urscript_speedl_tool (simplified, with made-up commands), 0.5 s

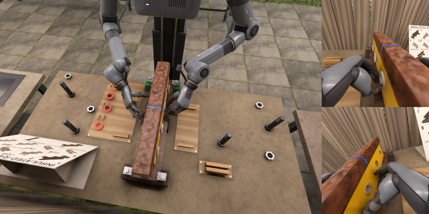R -74 682 414, 86 50 -11, -18 10 -98, 95, tips 17 -10 123, 28 100 125, 6 104 125, -13 40 66. L 37 679 404, -63 77 -1, -1 1 100, 20, tips 16 -29 123, 25 -66 124, 6 -65 124, -13 -40 67. Base. Camera 795, 0 86 51, 100 0 0

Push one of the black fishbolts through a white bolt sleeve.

right: speedl(in_tool([0.000, 0.000, 0.000, 0.00, 0.00, 0.00]), a=5)
right: rq_move(42)
right: set_thumb([0.000, 0.000, 0.000])
right: set_index([0.000, 0.000, 0.000])
right: set_middle([0.000, 0.000, 0.000])
right: set_ring([0.000, 0.000, 0.000])
left: speedl(in_tool([-0.059, -0.068, -0.105, 0.08, -0.04, -0.12]), a=5)
left: rq_move(143)
left: set_thumb([-0.002, 0.016, 0.000])
left: set_index([0.002, -0.014, 0.000])
left: set_middle([0.000, -0.014, 0.000])
left: set_ring([0.000, 0.000, 0.000])
set_base([0.000, 0.000, -0.002])
